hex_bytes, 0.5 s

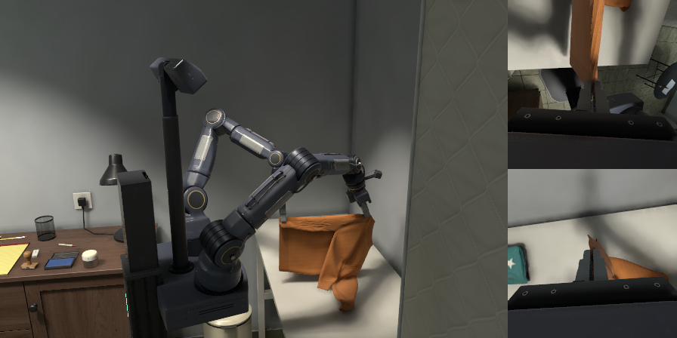R 409 678 1643, 36 92 17, 11 14 -98, 3. L 91 678 1609, 4 93 -38, 10 -38 -92, 4. Base. Camera 1702, -1 29 96, 100 3 0

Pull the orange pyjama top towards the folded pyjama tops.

7C88D97CB7F97FD81CFFF7B789F8407FD7F7819FFF85D840820
